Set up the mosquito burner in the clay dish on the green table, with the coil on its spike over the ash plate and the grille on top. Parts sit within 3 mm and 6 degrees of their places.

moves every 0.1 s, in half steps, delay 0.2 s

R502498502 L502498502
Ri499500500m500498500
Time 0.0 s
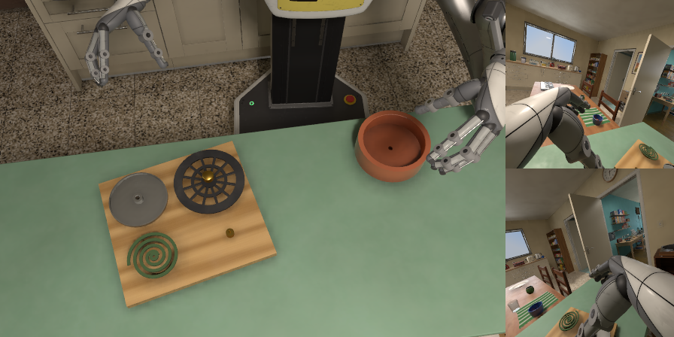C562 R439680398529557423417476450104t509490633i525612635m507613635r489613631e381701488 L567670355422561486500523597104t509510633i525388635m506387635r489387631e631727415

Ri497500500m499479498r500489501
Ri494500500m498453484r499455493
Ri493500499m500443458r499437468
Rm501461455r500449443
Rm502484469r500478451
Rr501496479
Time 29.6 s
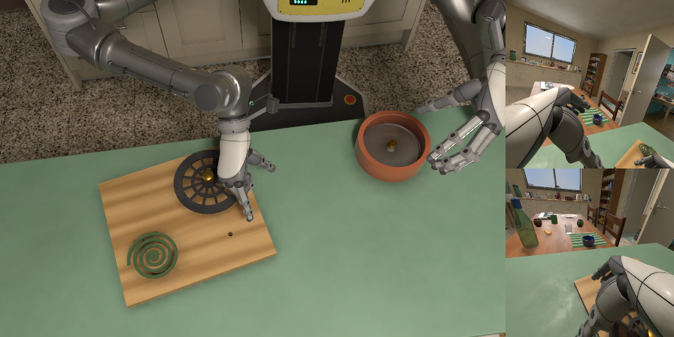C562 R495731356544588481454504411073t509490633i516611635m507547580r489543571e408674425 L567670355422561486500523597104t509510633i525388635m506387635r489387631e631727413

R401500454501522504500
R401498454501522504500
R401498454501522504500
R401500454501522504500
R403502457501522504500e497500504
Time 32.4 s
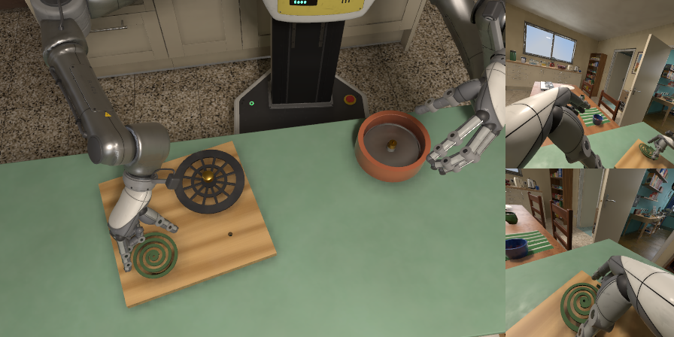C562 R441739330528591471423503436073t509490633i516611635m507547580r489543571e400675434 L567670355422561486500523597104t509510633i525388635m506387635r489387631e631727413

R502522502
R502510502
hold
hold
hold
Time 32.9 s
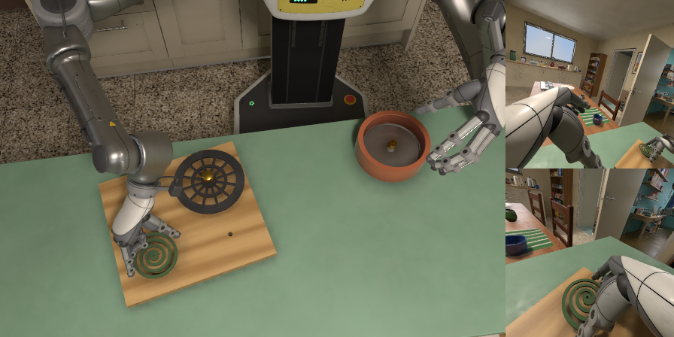C562 R441745329528591471423503436073t509490633i516611635m507547580r489543571e401677432 L567670355422561486500523597104t509510633i525388635m506387635r489387631e631727414

Rt500503501i500498501
Rt501507501i500495501
Rt501505501
Rt501504500i500495500
Rt500501500i500498500
Rt500506501i500495501m500500498r500500498
Rt500507502i500494502m500500496r500500497
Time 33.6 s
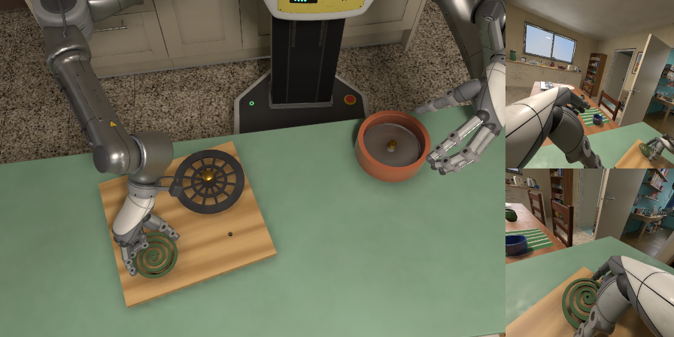C562 R441745329528591471423503436065t510495634i516605635m507547580r489543571e401677432 L567670355422561486500523597104t509510633i525388635m506387635r489387631e631727414

Rt500508501i500492501r500500497
R502494502t500507501m500500497r500500497
R502486502t500507501m500500497r500500497
R502474502t500508501m500500497r500500497
R502454502t500508501m500500497r500501497
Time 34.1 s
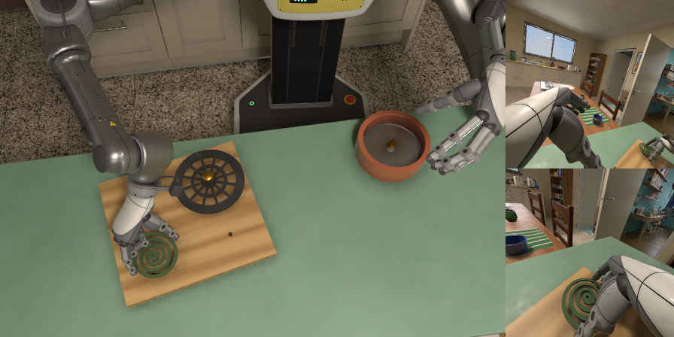C562 R441744329528591471423503436063t510496634i516604636m507547575r489544567e401677432 L567670355422561486500523597104t509510633i525388635m506387635r489387631e631727414

R505440505500498502500t500508501m500500497
R517444510500496502500t499507501r500501498
R530456516500494500500t499507501m500501498r500501498
R551474525500490500500t499507501
R568490533500486500500t499507501
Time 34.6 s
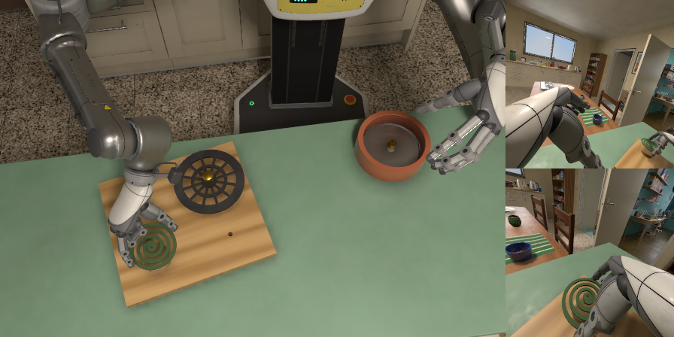C562 R443733330528591471424502435063t510496634i516604635m507547571r489545563e400672434 L567670355422561486500523597104t509510633i525388635m506387635r489387631e631727414

R583496542500482500500t499507501
R593498547500480500500t499507501
R596498549500480500500t499507501
R598498550500480498500t499507501
R598500550502478498500t499507501
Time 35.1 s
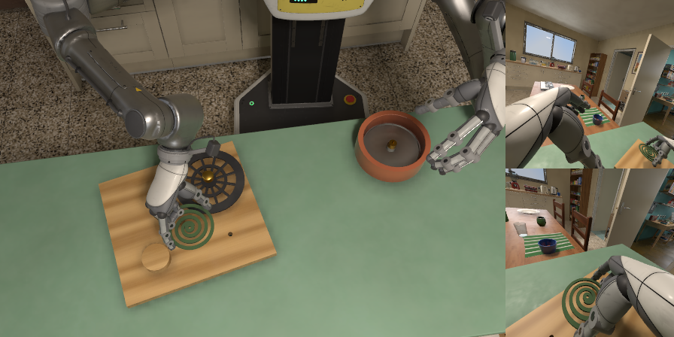C562 R464731340532591475435502424064t510496634i516604635m507548570r489545562e401671432 L567670355422561486500523597104t509510633i525388635m506387635r489387631e631727414

R596500549502478500500t499507501e526496469
R597500547500480500500t499507501e531500464
R597498547500480500500t499507501e533504462
R596500549502478500500t499507501
R596500549502478500500t499507501
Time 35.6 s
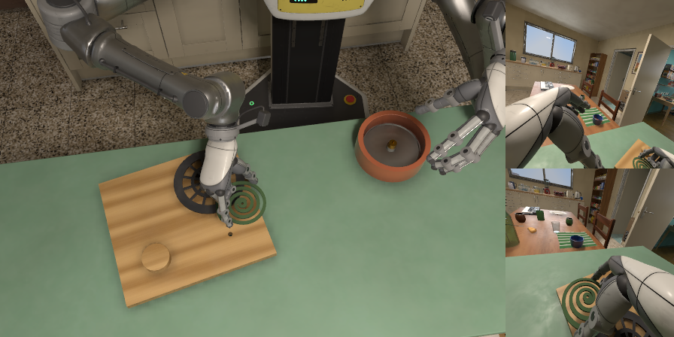C562 R491731353536591481450502413064t510496634i516604635m507548570r489545562e407670425 L567670355422561486500523597104t509510633i525388635m506387635r489387631e631727414

R594498549500480498500t499507501
R594498549500480498500t499507501
R596498549500480500500t499507501
R596500549500480500500t499507501
R596500549500478500500t499507501
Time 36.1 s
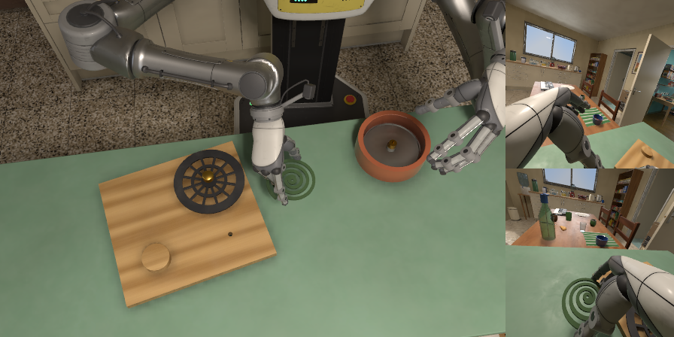C562 R517731367539591489468502405064t510496634i516604635m507548570r489545562e419672414 L567670355422561486500523597104t509510633i525388635m506387635r489387631e631727414

R595500547500478500500t499507501
R594500549500480498500t499507501
R596500549500480498500t499507501
R596498549500480500500t499507501e583500467
R594498549500480500500t499507501
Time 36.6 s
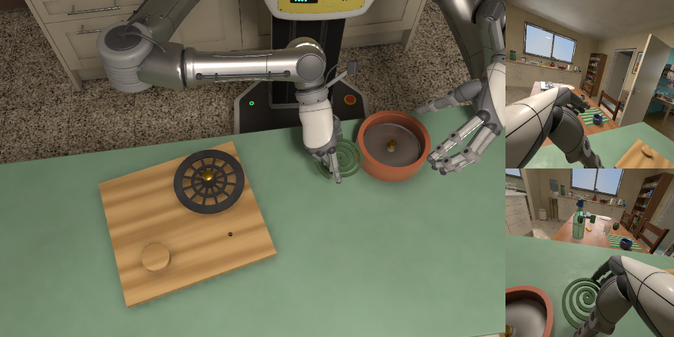C562 R543732380541591497487503401064t510496634i516604635m507548570r489545562e438674402 L568670355422561486500523597104t509510633i525388635m506387635r489387631e631727414

R591498547500480498500t499507501
R583500544500482498500t499507501
R568506535500484500500t499507501
R551514527500488500500t499507501
R528520518500494498500t499507501
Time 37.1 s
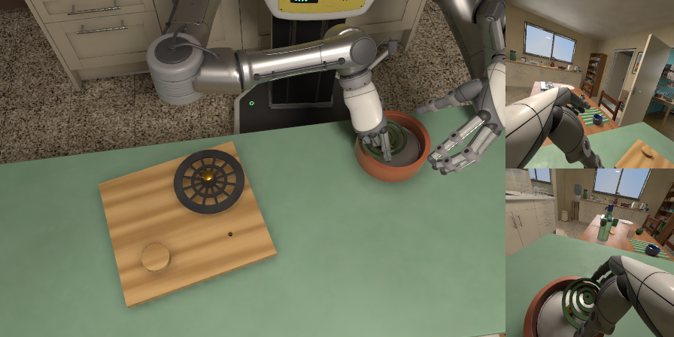C562 R568732392540591504505503400064t510496634i516604635m507548570r489545562e461675395 L568670355422561486500523597104t509510633i525388635m506387635r489387631e631727414

R511520510t499507501
R501512504t499507501
Rt499507501
Rt499507501
Rt499507501
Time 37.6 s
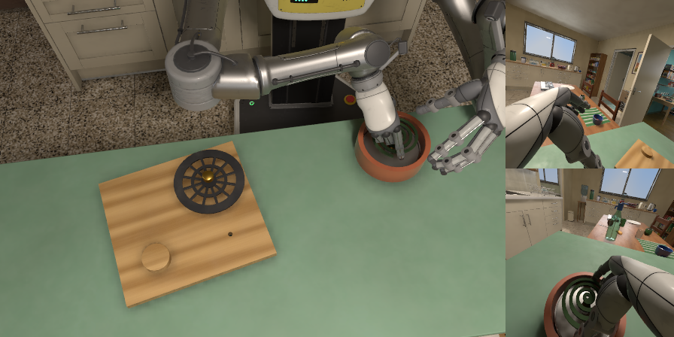C562 R574736395540591506509503400064t510496634i516604635m507548570r489545562e469678394 L568670355422561486500523597104t509510633i525388635m506387635r489387631e631727414

Rt499507501
Rt499507501
R496498501t499507501
R494498501t499507501
R496498501t499507501
Rt499507501
Rt499507501
Rt499507501
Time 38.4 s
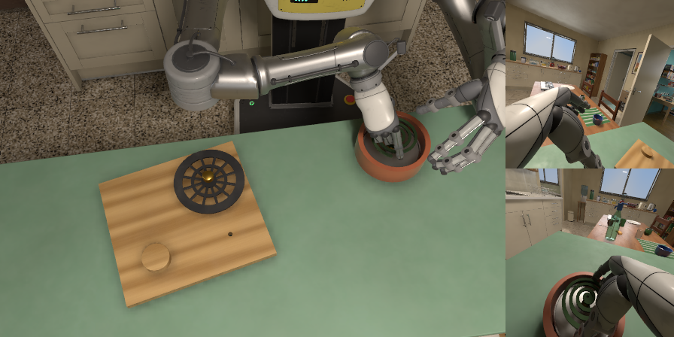C562 R573736395541591506509503400064t510496634i516604635m507548570r489545562e468678394 L568670355422561486500523597104t509510633i525388635m506387635r489387631e631727414

Rt499507501
Rt499507501
Rt499507501
Rt499507501
Rt498507501
R498500502t498507501
R497504504t498507501
R499508504t499508501
R499512504t498508501i501493502
R498512502t498507501
R498512502t498507501
R498512502t498507501i500493501
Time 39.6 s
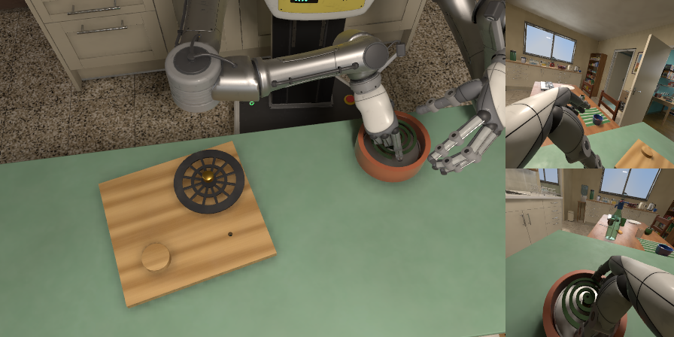C562 R573739395540591506509503400064t510496634i517605636m507548570r489545562e468679394 L568670355422561486500523597104t509510633i525388635m506387635r489387631e631727414

R498510502t498508501
R500508502t499508501
R500506502t499508501
R497504504t499508501
Rt499507501
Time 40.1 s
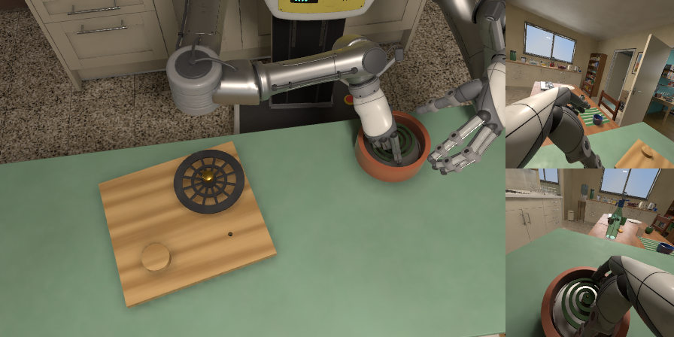C562 R573742395541591506509503400064t510496634i517604636m507548570r489545562e468682394 L568670355422561486500523597104t509510633i525388635m506387635r489387631e631727414

Rt499507501
Rt499507501
Rt499507501
Rt500504501i500496501
Rt500501500i500499500
R500496502t500499500i500501500
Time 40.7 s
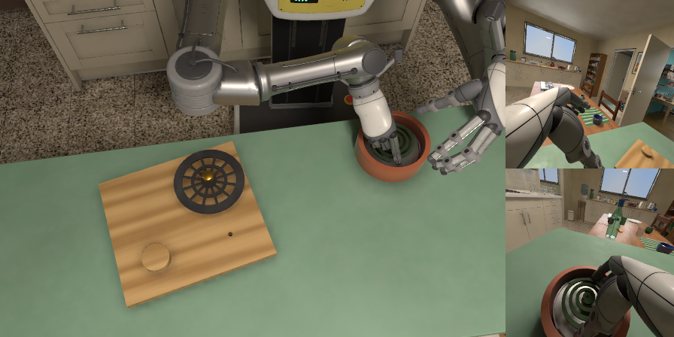C562 R573742395541591506509503400064t510496634i517604636m507548570r489545562e468682394 L568670355422561486500523597104t509510633i525388635m506387635r489387631e631727414

hold
Rt500499500i500501500
R498498502t500499500i500501500
Rt499497499i500504499
Rt500497499i500504499m500499505r500499504
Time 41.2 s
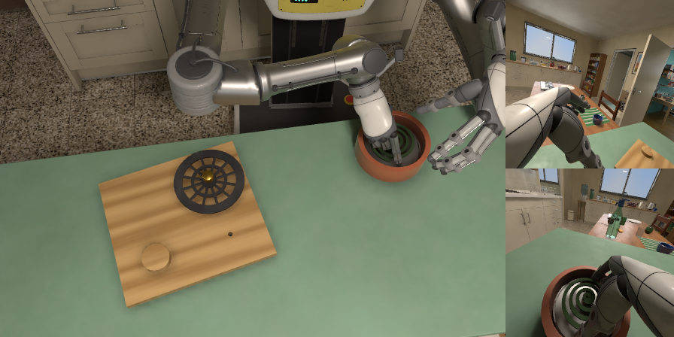C562 R573742395540591506509503400067t509494634i517607636m507548570r489545562e468682394 L568670355422561486500523597104t509510633i525388635m506387635r489387631e631727414

Rt500496499i500504499m500500506r500499506
R498498500t499495499m500500507r500499506
R498496500m500500505r500499505
R498490502t499495499
R497484504m500500502r500500502
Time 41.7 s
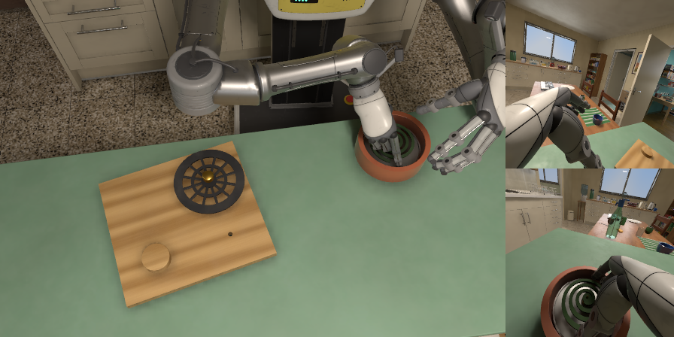C562 R573742395541591506509503400071t509492634i517612634m507548576r489544567e468682394 L568670355422561486500523597104t509510633i525388635m506387635r489387631e631727414

R499476504i499500500
R499476504500498500500t499495498r500500501
Rt499495498
hold
Rt500501501
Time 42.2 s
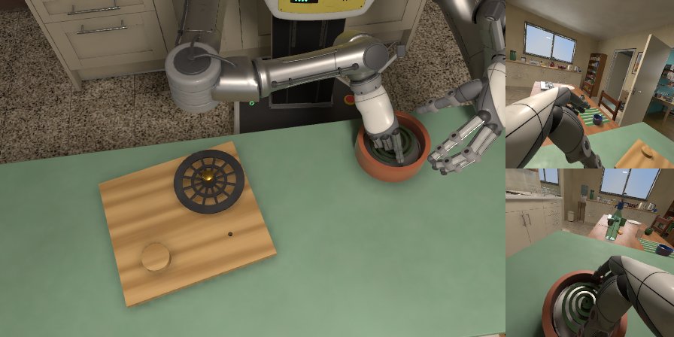C562 R573738395540591506509503400073t509491633i516612634m507547580r489544571e468679394 L568670355422561486500523597104t509510633i525388635m506387635r489387631e631727414

Rt500503501
R498494502t501509502i500497501
R496482501t502512501i500494501
R490472501500502500500t502512501i500491501
R480464499498504498500t502511500i500490500
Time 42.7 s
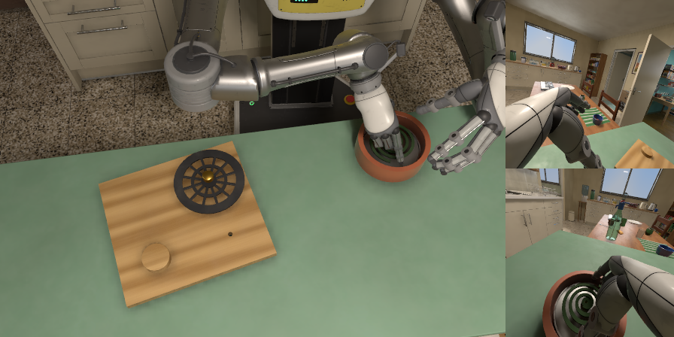C562 R573738395540591507509503400072t509491633i516611634m507547580r489543571e468679394 L568670355422561486500523597104t509510633i525388635m506387635r489387631e631727414

R462466497499504496500t502510500i500490500
R439480492499508494500t502511500i500490500
R419492489499510494500t502510500i500490500
R405498487499512492500t502511500i500490500
R397502486497514492500t501510500i500490500
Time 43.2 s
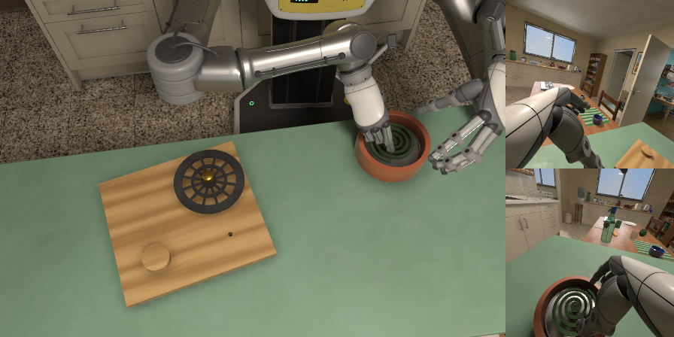C562 R565730393543590504505502400045t512510634i516595636m507547580r489543571e459675395 L568670355422561486500523597104t509510633i525388635m506387635r489387631e631727414

R393502485497514492500t501507500i500490500
R393502485497514490500t499500500i500496500
R395502486499514490500t499495500
R395502486499514492500t500499500i500497500
R395502486497514492500t501504500i500497500
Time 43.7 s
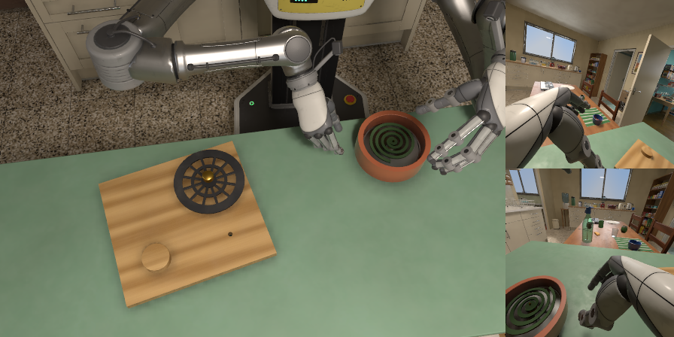C562 R538730389551586496493499400025t514522634i516580636m507547580r489543571e429676407 L568670355422561486500523597104t509510633i525388635m506387635r489387631e631727414

R395502486497514492500
R395502486497514490500t501507499i501492498r500500499e416482598
R397502486497514490500t500499500i500499500r499500500
R395502486497514492500t500499500r500500501
R395500484499514492500r500500501
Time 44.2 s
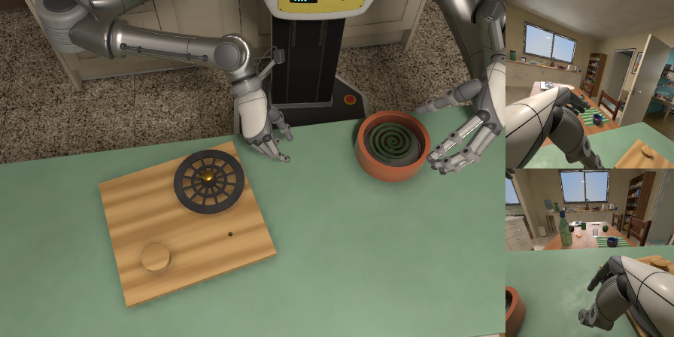C562 R509731384558581487480499402021t514524634i517576635m507547580r489543571e402674431 L567670355422561486500523597104t509510633i525388635m506387635r489387631e631727414

R397500484499514490500
R397502486497514490500
R397502486497514492500
R407504487497512492500
R423510490497510494500
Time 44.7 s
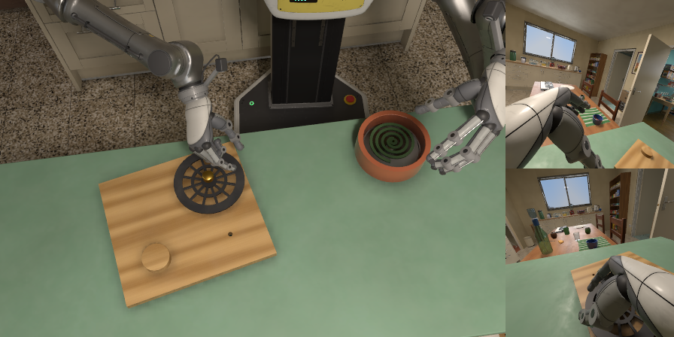C562 R481732379562575478467499406022t514524634i516577636m507547580r489543572e388668459 L567670355422561486500523597104t509510633i525388635m506387635r489387631e631727414

R445516492499508496500
R468520496500506498500
R488516500
R498506502
hold
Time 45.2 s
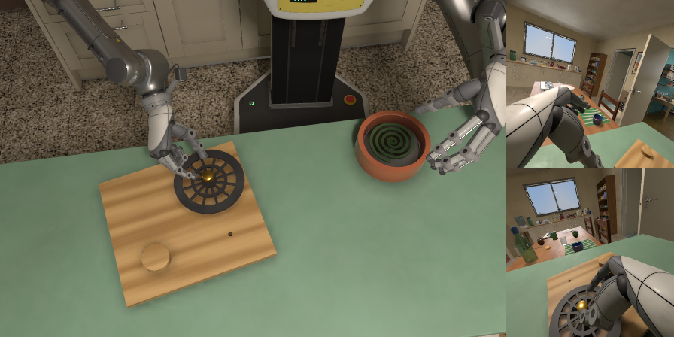C562 R462735376564571471459500409022t514524634i516577636m507547580r489543572e385664471 L567670355422561486500523597104t509510633i525388635m506387635r489387631e631727414

hold
hold
hold
R506498503
hold
R504498501
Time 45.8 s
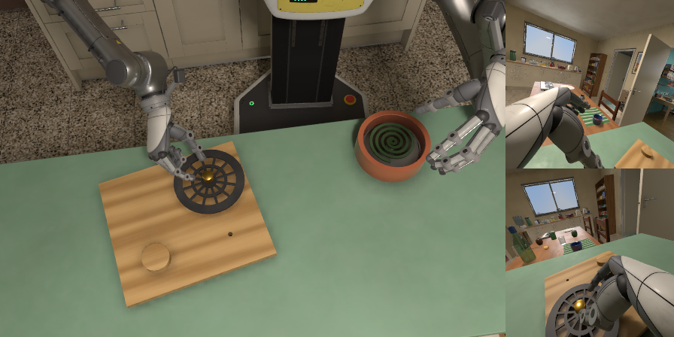C562 R462736376564571471459500409022t514524634i516577636m507547580r489543572e385665471 L567670355422561486500523597104t509510633i525388635m506387635r489387631e631727414

hold
R502498502
hold
R506502501498500498500
R512510498
R521518497
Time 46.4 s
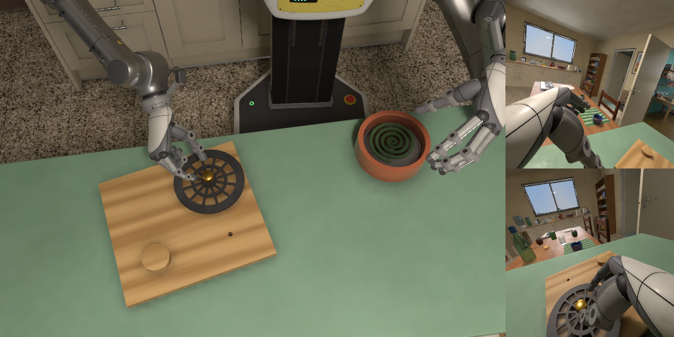C562 R462736376564571471459500409022t514524634i516577636m507547580r489543572e385665470 L567670355422561486500523597104t509510633i525388635m506387635r489387631e631727414

R525524493
R521524495e504520468
R512518498
R508506501
hold
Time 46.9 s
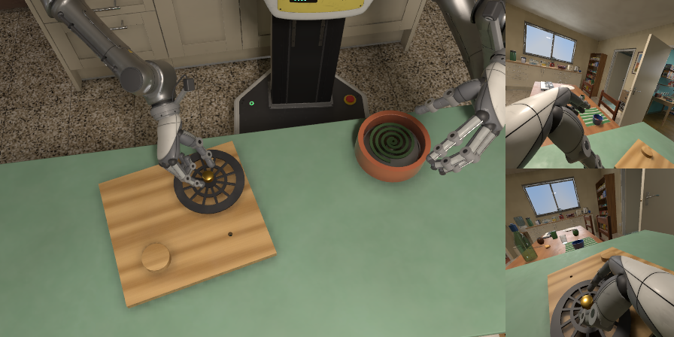C562 R467742374565570471459500409022t514524634i516577636m507547580r489543572e386670464 L567670355422561486500523597104t509510633i525388635m506387635r489387631e631727414

R502498502
hold
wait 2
Rt500502501i500497500
Rt501504501i500494500
Rt501505500
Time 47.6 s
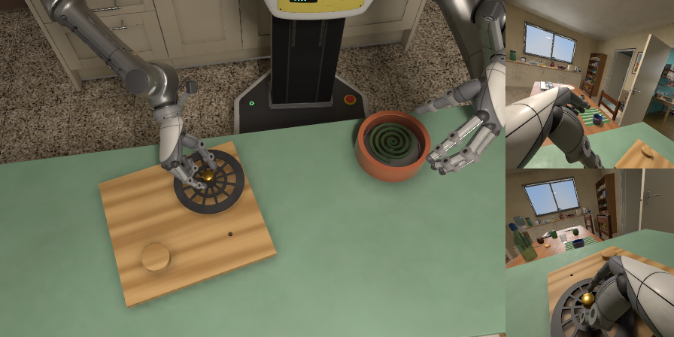C562 R467743374565570471459500409022t514524634i516577636m507547580r489543572e386671463 L567670355422561486500523597104t509510633i525388635m506387635r489387631e631727414

Rt501506500i500494500
Rt501505500i500494500
Rt501504500i500494500
Rt501505500i500499500
Rt500507498i501492497r500500499
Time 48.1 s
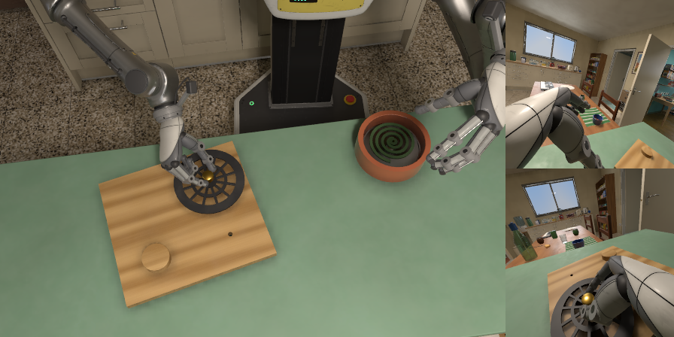C562 R467743374565570471459500409011t515531635i516569636m507547580r489543572e386671463 L567670355422561486500523597104t509510633i525388635m506387635r489387631e631727414

Rt501514496i502484495m500500497r500500497
Rt502521492i504476491
R502494502t502521493i504478492m500500496r500500497
R502484502t502521493i504477492m500500497r500500497
R502466502t502521493i504478492m500500497r500500497
R502446502t502522493m500500497r500500497
R505432505500498500500t502522493m500500497r500501497
R511432506t502522493m500500497r500501497
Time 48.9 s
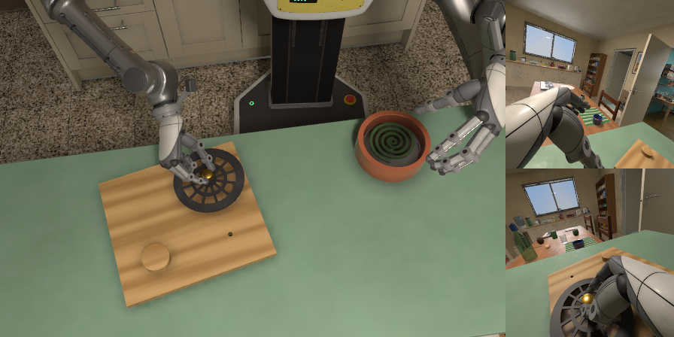C562 R467740374565570471459500409009t516532634i517567636m507548575r489544566e386669464 L567670355422561486500523597104t509510633i525388635m506387635r489387631e631727414

R524444505498496500500t502522493m500500497r500501497
R541464508498494500500t502522493m500500497
R561480512500490500500t502522493m500501497r500501498
R581490515500488500500t502522493
R596496519500486500500t502521493r500502499e522524426
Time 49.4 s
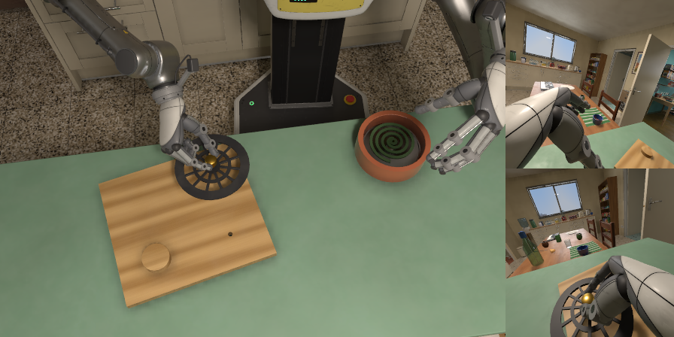C562 R472726375565570472461500408009t516532634i518567636m507548570r489545562e387664466 L567670355422561486500523597104t509510633i525388635m506387635r489387631e631727414

R604498522500486500500t502521493e527528417
R606498522500486500500t502522493e534532412
R604498522500484498500t503522493e542532413
R604496520500484500500t503522493e549532410
R604496520500486500500t503522493e559532407
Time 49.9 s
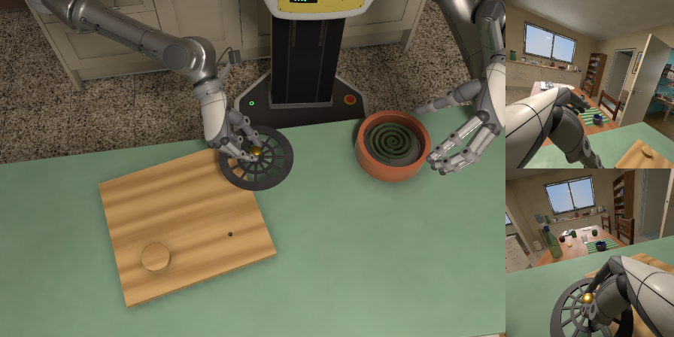C562 R497725380568571481473500404009t516532634i518567636m507549568r489547560e392670447 L567670355422561486500523597104t509510633i525388635m506387635r489387631e631727414

R604498520498486500500e569530408
R604498522498486500500e574530413
R604498522500486498500e577526420
R604498522500484500500
R602498522500484500500
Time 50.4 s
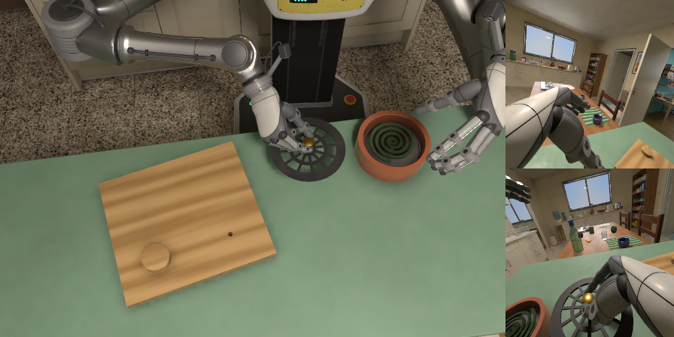C562 R526726385570570490486500401009t516532634i518567636m507549568r489547560e409679423 L567670355422561486500523597104t509510633i525388635m506387635r489387631e631727414

R602496520500486500500
R602496520500486500500
R600496522498486498500
R592500521498488498500e586512461 Le498500500
R576502516500490500500
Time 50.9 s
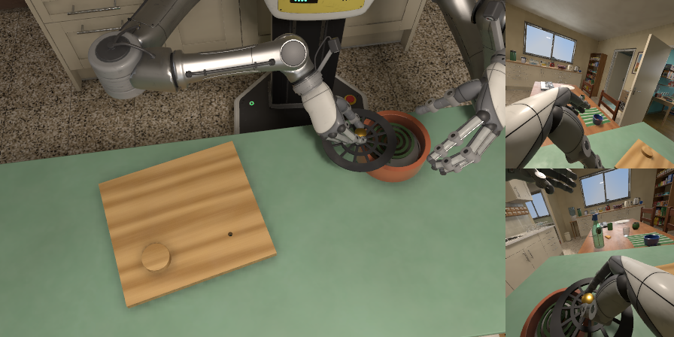C562 R555726390571571501501500400009t516532634i518567636m507549568r489547560e434684404 L568670355422561486500523597104t509510633i525388635m506387635r489387631e631727414

R555506511500492500500
R529510508
R511512506498498498500
R502506502
hold
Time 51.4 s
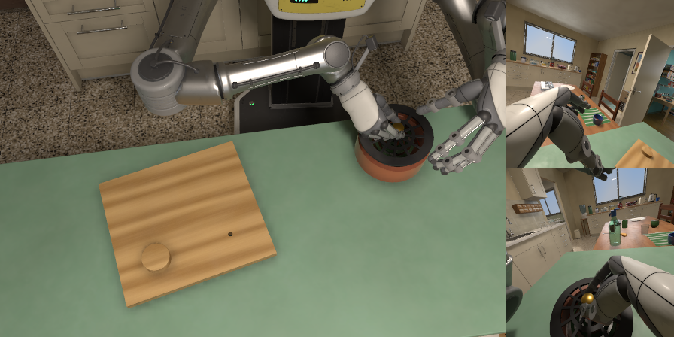C562 R573728394570571507509500400009t516532634i518567636m507549568r489547560e451687397 L568670355422561486500523597104t509510633i525388635m506387635r489387631e631727414

R498496502500500500500
R498496502
hold
hold
hold
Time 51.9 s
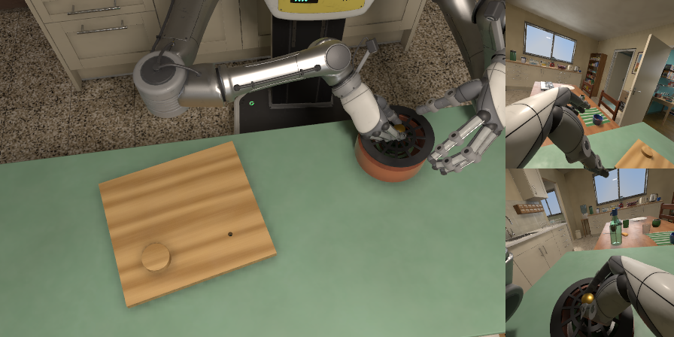C562 R574729394571570507510500400009t516532634i518567636m507549568r489547560e452689397 L568670355422561486500523597104t509510633i525388635m506387635r489387631e631727414

R494496503
hold
hold
hold
Rt506522493
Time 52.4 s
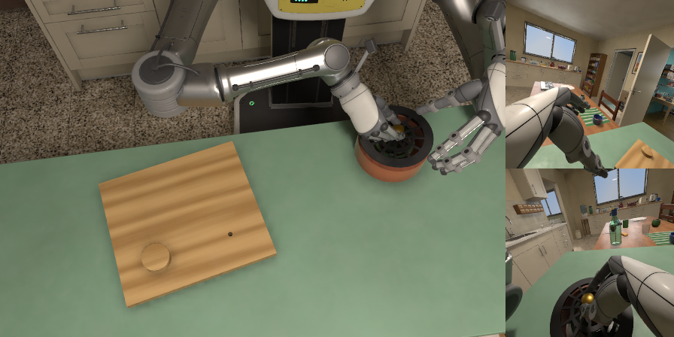C562 R573729394571570507510500400009t516532634i518567636m507549568r489547560e451688397 L568670355422561486500523597104t509510633i525388635m506387635r489387631e631727414

Rt506522493
Rt506522493
Rt506522493
Rt506522493
R498498502t506522493
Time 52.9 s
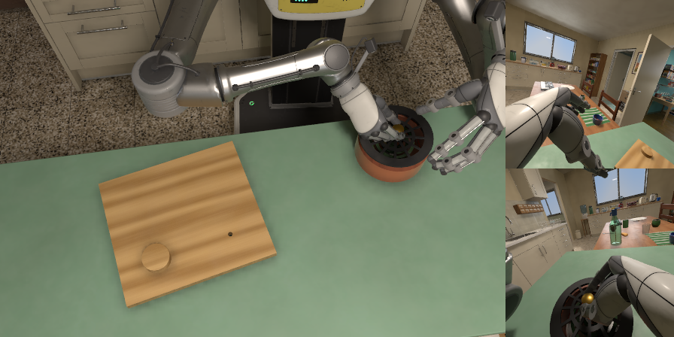C562 R573729394571570507510500400009t516532634i518567636m507549568r489547560e451688397 L568670355422561486500523597104t509510633i525388635m506387635r489387631e631727414

R498500502t506522493
R498504502t506522493
R498508502t506522493
R498510502t506522493
R498510502t507522493
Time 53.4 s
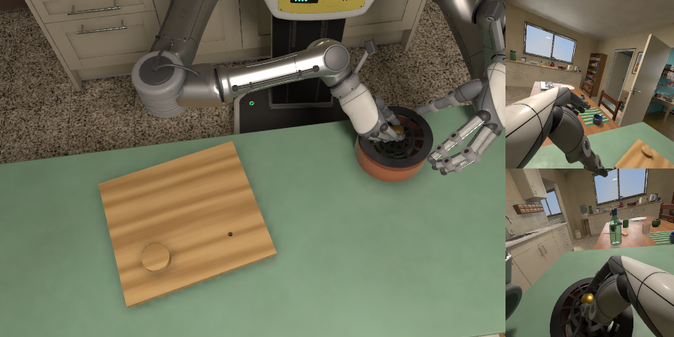C562 R573730394571570507510500400009t516533634i518567636m507549568r489547560e451689397 L568670355422561486500523597104t509510633i525388635m506387635r489387631e631727414

R498508502t507522493
R498504502t507522493
R500502502t507522493
Rt507522493
R497498504t507522493
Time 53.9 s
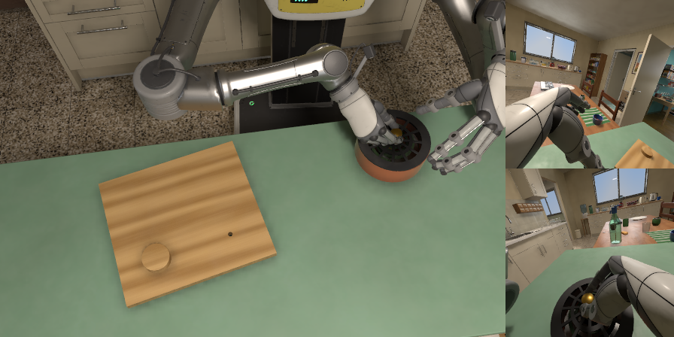C562 R573733394571570507510500400009t516533634i518567636m507549568r489547560e451692397 L568670355422561486500523597104t509510633i525388635m506387635r489387631e631727414

Rt507522493
Rt507521493i502478492
R498500502t505515496i501484495
R498498502t501504499i500495499
Rt500499500i501500500
Ri501500500
Ri501500500
Rt500499500i500501500
R500498502t500497500i500503500
Rt499493500i499508499m500499504r500498503
R498496502t499491500i499510499m500498507r500499505
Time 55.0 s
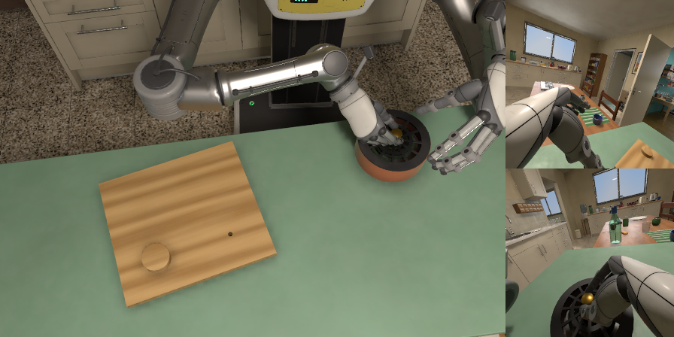C562 R573734394571570507510500400013t515530634i518570636m507549568r489547560e451692397 L568670355422561486500523597104t509510633i525388635m506387635r489387631e631727414

R494486501t499490500i499510500m500498508r500499506
R488474502t498490500i499510500m499500507r500499506
R478458501t498490500i499510500m499500505r500499505
R466444499t499492500i500508500r500498504
R448432497i500505500
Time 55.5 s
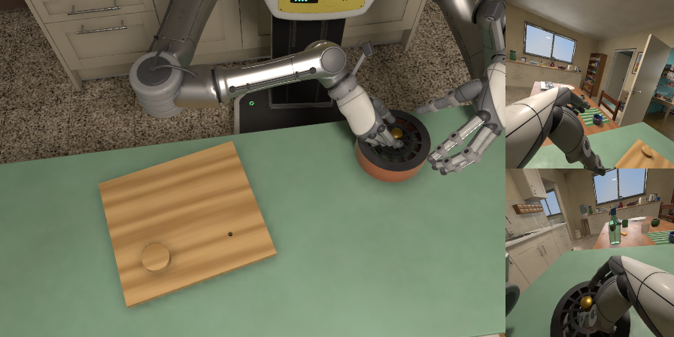C562 R571730394571570507509500400033t513516634i517585636m507547578r489545568e450690398 L568670355422561486500523597104t509510633i525388635m506387635r489387631e631727414

R436428495t500499500
R440436498
R450448497
R466462499
R480476499
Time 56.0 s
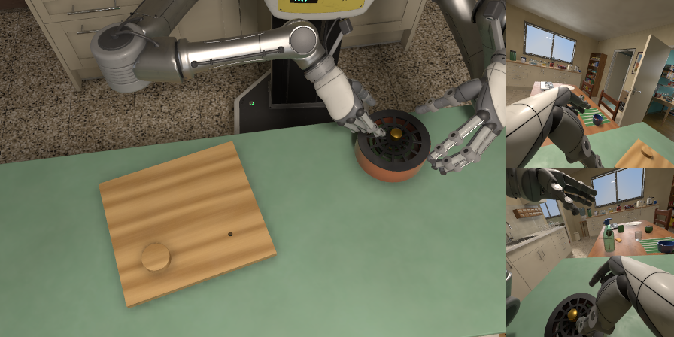C562 R557713393571570506509499400042t512511634i517591636m506547580r489543571e435676404 L568670355422561486500523597104t509510633i525388635m506387635r489387631e631727414

R490488501
hold
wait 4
R502500502
hold
hold
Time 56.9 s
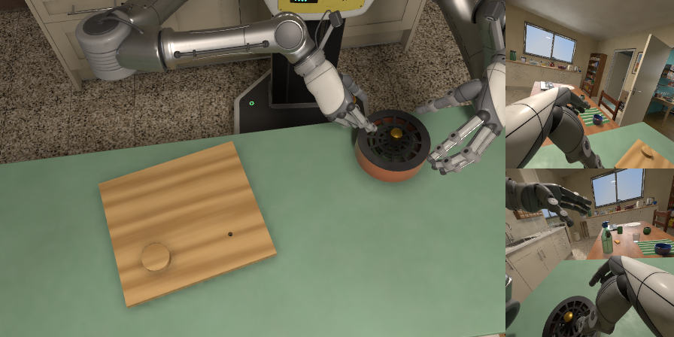C562 R553709392571570507510500400042t512511634i517591636m506547580r489543571e429672407 L568670355422561486500523597104t509510633i525388635m506387635r489387631e631727414

hold
hold
hold
hold
hold
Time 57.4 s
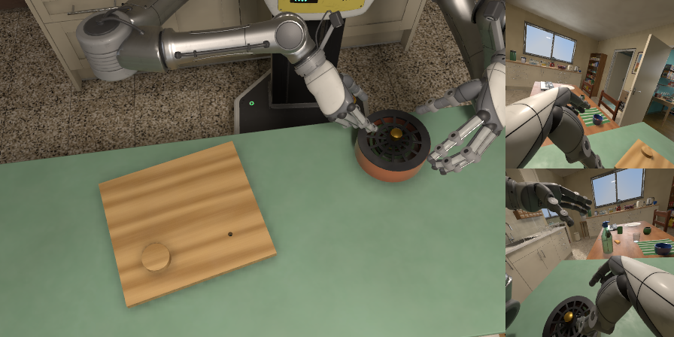C562 R553709392571570507510500400042t512511634i517591636m506547580r489543571e429672407 L568670355422561486500523597104t509510633i525388635m506387635r489387631e631727414

hold
hold
hold
